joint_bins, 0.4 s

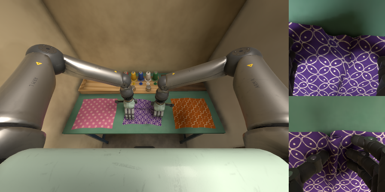R joints 91 21 -124 105 -57 -7 -6, 437 -100 817, -1 1 -100, -100 4 1, 26, tips 0 -22 144, 23 30 146, 0 22 146, -23 23 146. L joints 92 20 -126 102 -55 -4 -13, 457 102 819, -1 -1 -100, 100 -4 -1, 126, tips 0 76 145, 23 -74 146, 0 -74 146, -23 -74 147. Torso joints 781. Base. Head 0 56. Camera 123 0 1498, 56 0 -83, 0 -100 0

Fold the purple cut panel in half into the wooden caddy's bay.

128 128 128 128 128 128 128 58 128 127 129 128 128 128 128 128 128 128 128 128 130 129 129 130 126 128 131 254 128 126 129 128 129 128 128 130 128 128 129 128 128 128 128 128 128 128
